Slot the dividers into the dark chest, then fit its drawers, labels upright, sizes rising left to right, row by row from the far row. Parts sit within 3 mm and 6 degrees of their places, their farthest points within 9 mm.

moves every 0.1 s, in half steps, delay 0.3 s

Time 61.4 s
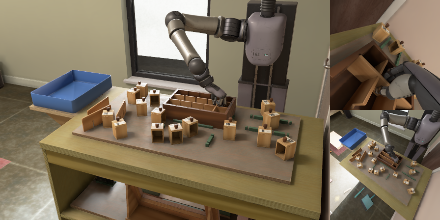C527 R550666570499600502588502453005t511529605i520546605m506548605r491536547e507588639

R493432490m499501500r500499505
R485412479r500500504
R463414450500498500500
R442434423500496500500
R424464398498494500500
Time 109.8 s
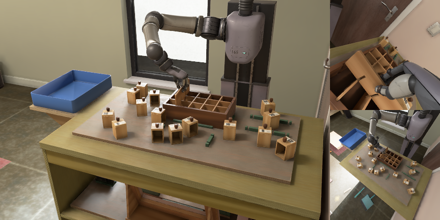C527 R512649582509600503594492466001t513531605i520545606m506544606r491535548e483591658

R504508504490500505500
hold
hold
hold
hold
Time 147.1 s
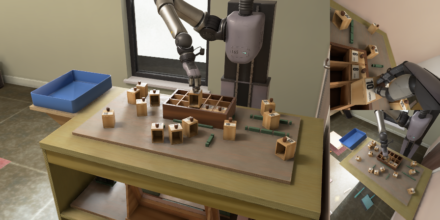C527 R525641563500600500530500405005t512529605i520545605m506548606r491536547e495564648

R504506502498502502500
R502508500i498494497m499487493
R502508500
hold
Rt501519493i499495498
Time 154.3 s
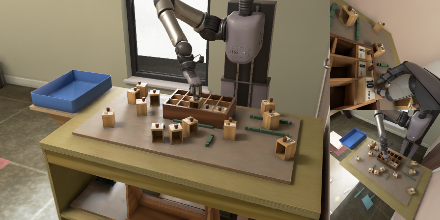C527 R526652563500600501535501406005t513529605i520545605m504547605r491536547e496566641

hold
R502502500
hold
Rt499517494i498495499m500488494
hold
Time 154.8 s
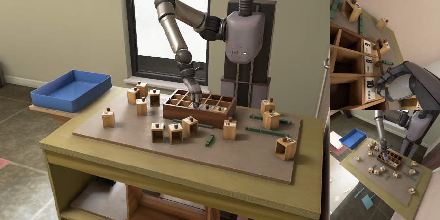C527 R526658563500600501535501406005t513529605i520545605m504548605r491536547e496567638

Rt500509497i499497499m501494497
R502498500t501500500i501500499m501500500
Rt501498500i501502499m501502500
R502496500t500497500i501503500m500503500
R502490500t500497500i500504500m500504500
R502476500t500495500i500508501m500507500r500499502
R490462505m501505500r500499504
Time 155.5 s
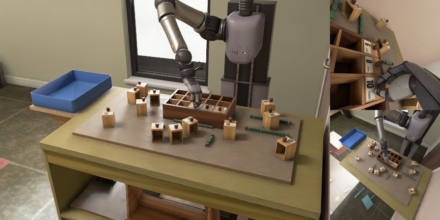C527 R526657563500600501535501406009t513527605i520547605m503550605r491536547e496567638

R469448512i500506500r500499505
R439446524500498500500t500499500m501501500r500499505
R410458535500496500500r500499504
R390476542500492500500m501500500r500499504
R380490547500492500500
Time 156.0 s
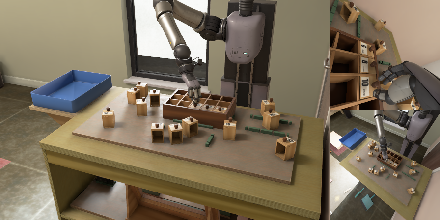C527 R522650564500600501535501406021t512522605i520555605m504556605r492535552e492569646

R378496547500492500500
R378496547500494500500
R378498547500494502500
R376500547500494502500
R380504545500492502500
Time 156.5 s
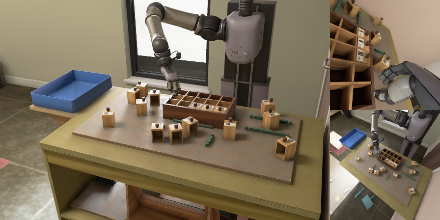C527 R498647574501600501540500408022t512522605i520556605m505556605r492534555e485584665

R388510542
R410518535500494500500
R437526526
R465522514
hold
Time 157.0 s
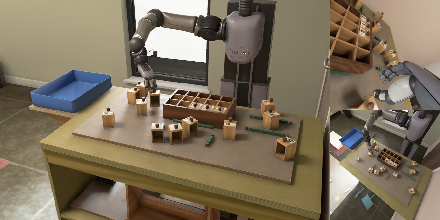C527 R474649583500600500544500410022t512522605i520556605m505556605r492534555e484592671

R496506500500500502500
hold
R502500500
hold
hold
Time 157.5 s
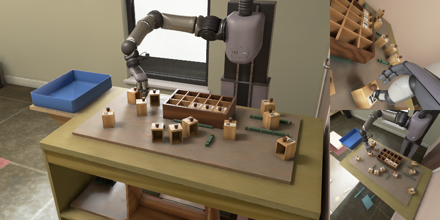C527 R470652585500600500544500410022t512522605i520556605m505556605r492534555e484592671

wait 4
R502504500
R502514500
R502526498
R502534498
R504534498
R504530498t500506499i499497500m500496500
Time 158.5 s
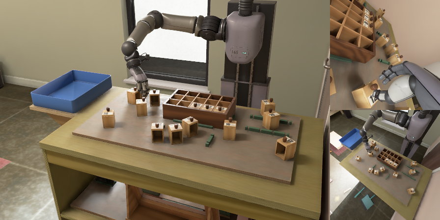C527 R470654585500600500544500410022t512522605i520556605m505556605r492534555e484593671

R504520498
R502510498i500496500m500495500
Rt500504500i500496500m500495500
Rm500495500
Rt500498500i500496500m500495500
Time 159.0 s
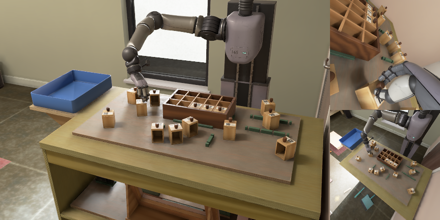C527 R470660584500600500544500410013t512527604i520553605m505552605r492534555e483593669

Ri500496500m500501500
Rm500501500
Ri500496500
Rt500501500i499500500m500499500
Rt501508499i499497499m500496499r500500499
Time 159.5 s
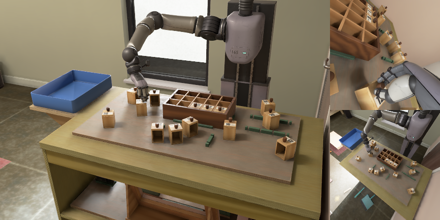C527 R470660584500600500544500410011t512525604i520548605m505549605r492534555e483593669

Rt501514496i499495498m499493497r500500497
R502498500t502517494i499492497m499492496
hold
Rt501516494i498491496m500492496r500500498
Rt501515495r500500498
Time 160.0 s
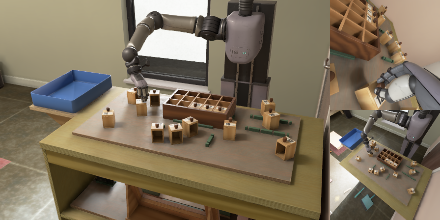C527 R470660584500600500544500410006t513528604i520547605m505548605r492534553e483593669

Rr500500498
Ri498492497r500500498
hold
R502496500r500501498
R502484500
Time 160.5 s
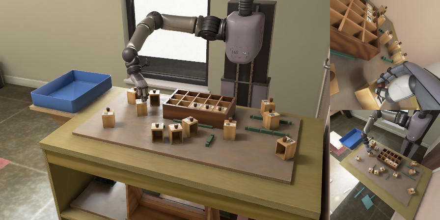C527 R470660584500600500544500410006t512528604i520546605m505548605r492534550e483593669

R502468500
R502436500r500501498e503498518
R504408500500502500500
R514388497500516500500
R526384493500534500500
R543404488500554502500
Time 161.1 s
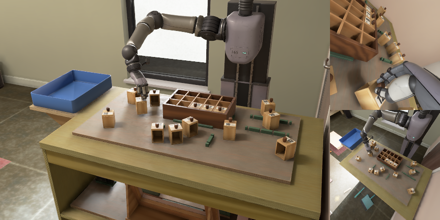C527 R470654584500600500544500410006t512528604i520546605m505548605r492535548e484593671

R555432483500570502500e504518532
R563462478500582500500
R563478476498588500500
R563488476498588500500
R565494476496588500500
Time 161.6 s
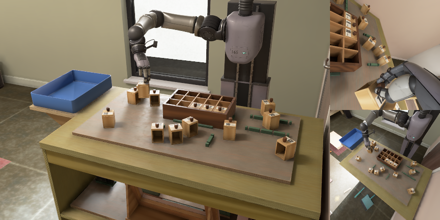C527 R476635582499600501516501401006t512528604i520546605m505548605r492536547e485593677

R567498476496588500500
R567500476496588500500
R565498476498588500500e521406413
R565498476498588500500e530406398
R565498476498588500500
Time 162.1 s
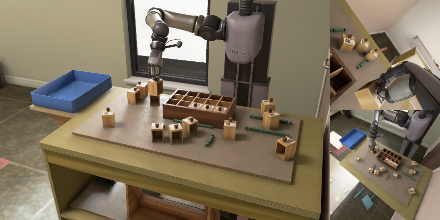C527 R489633578500600501457500410006t512528604i520546605m505548605r492536547e486583671

R567500476498588500500
R567502476498588500500
R565508478498588500500
R561518480498582502500
R555528483500572502500
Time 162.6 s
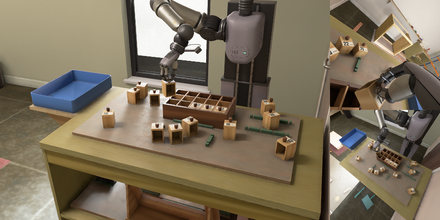C527 R502633573500600500413500451006t512528604i520546605m505548605r492536547e494566648

R541534488500552500500
R526534491500532500500
R512526497
R506514500500506500500
hold
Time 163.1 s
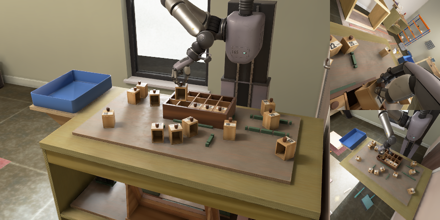C527 R512638569500600500400500499006t512528604i520546605m505548605r492536547e505562629

hold
hold
hold
R502502498500510500500
R502504498502520500500
R502504498502520500500
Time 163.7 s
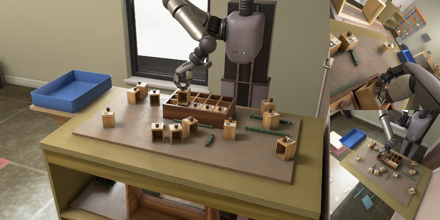C527 R513641569500600500400500503006t512528604i520546605m505548605r492536547e505563627

hold
hold
R502498500
hold
hold
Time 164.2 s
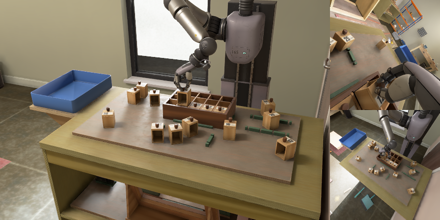C527 R513641568500600501401500513006t512528604i520546605m505548605r492536547e507563625

Rt502516494m499492497r500501500
hold
R502504502
R504510502
hold
R502506500
hold
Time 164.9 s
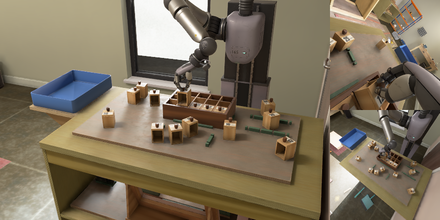C527 R513642568500600501401500513006t512528604i520546605m505547605r492537547e507563624

hold
hold
R504508500500496502500
R504518500500494504500
R504534500502494504500e499518484
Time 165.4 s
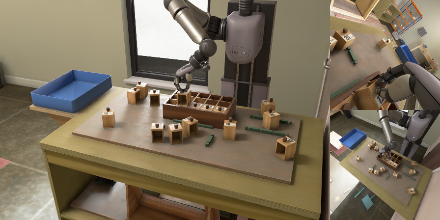C527 R513643568500600501401500513006t512529604i520546605m505547605r492537547e507564624

R504544500502494502500
R504556500
R504560500
R502554500
R502540500
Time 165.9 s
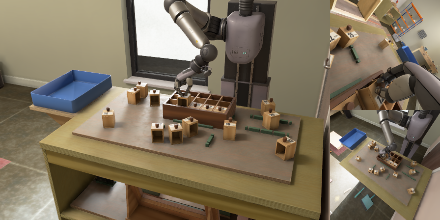C527 R513650568499600502400498509006t512529604i520546605m505547605r492537547e507567621

R502522500
hold
hold
R502500502
hold
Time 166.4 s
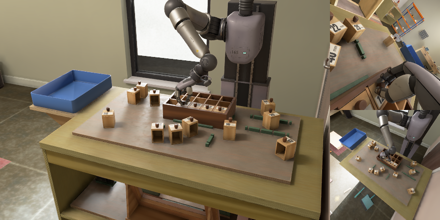C527 R513658568499600502400498509006t512529604i520546605m505547605r492537547e507570618

hold
Rt501508497i499496498m500496498
R502498500t499500500i500499500m500499500
R502496500t500498500i500501500m500502500
R502494500t500497500i500503500m500503500
R502482500t500497500i500504500m500504500
R500470504t500495500i500508500m500507500r500499502e493490514
R487452519498502502500t500497500r500499504e484480535
R470442538498504500500r500499504e471474560
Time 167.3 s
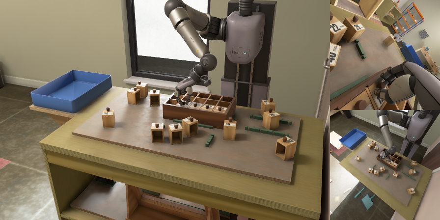C527 R513657568499600502400498509012t512525604i520549605m505550605r492537547e507570618

R448450563498508500500m501501500r500499505e459474582
R431466582498510498500r500499504e448484599
R417482597500512500500t500500501r500499504e442498609
R414492601500512500500e445508617
R414498601500512500500e449520623
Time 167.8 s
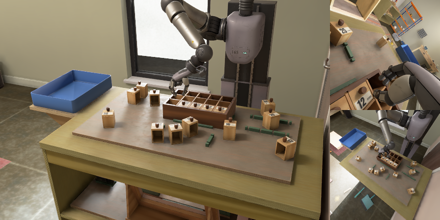C527 R506648576499600501401499512021t512522604i520556605m505556605r492535553e501565630

R416502601498512500500e453530629
R421508595498510500500e461540622
R431514584500510500500e468546610
R450524563
R470526540500504500500
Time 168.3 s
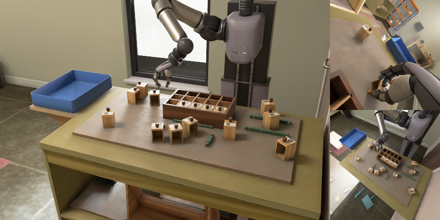C527 R488648596499600500402499520021t512522605i520556605m506556605r492534555e491569655

R485520519
hold
hold
hold
hold
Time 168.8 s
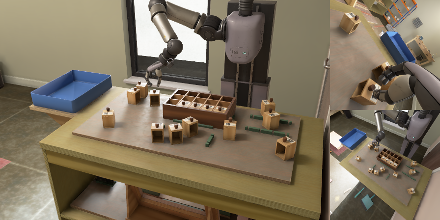C527 R481652605500600500403500523021t512522605i520556605m506556605r492534555e488576666

R502506500
R502514500
R502528498
R502536498
R502536498
R502530498t500506500i500496500m500495500
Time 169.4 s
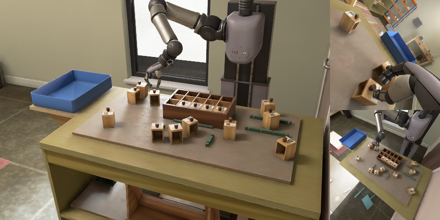C527 R481654605500600500403500523021t512522605i520556605m506556605r492534555e488576665

R502518498
R502510500t500506500i500495500m500494500
Rt500506500i500495500m500494500
R502502500t501506499i500495500m500494499
Ri500495500m500499499
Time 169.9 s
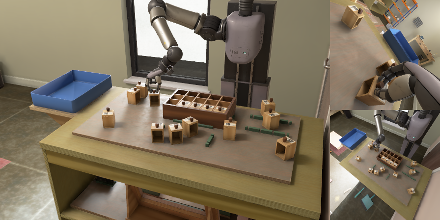C527 R481660605500600500403500523012t512527605i520552605m506551606r492534555e487577661

Rt501506498i499498499m499497498
R502502500502500500500t501513496i498496498m499494497r500500498
Rt502519493i498493497m499491496
R502502500t502519493i498492497m500491496r500500498
Ri498491497r500500498
R502496500r500500498
